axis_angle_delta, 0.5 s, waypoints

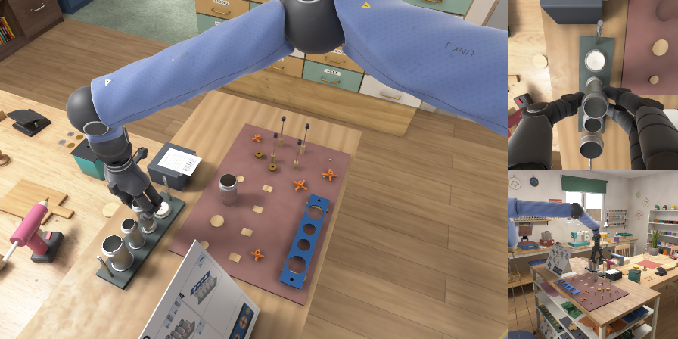R 920 20 124, 1 -2 -100, -96 -27 0, 25, tips 0 -24 176, 15 24 177, -15 24 177. Base. Camera 366 212 909, 41 -49 -77, -75 -66 2

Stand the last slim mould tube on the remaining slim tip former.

position: 0.2 -0.1 -2.8; rotation: 0.13 0.99 0.05 0.1; gripper: 1.1; thumb: 0.0 1.6 -0.6; index: 0.0 -1.3 -0.4; middle: 0.0 -1.4 -0.4
base: 0.0 0.0 0.0
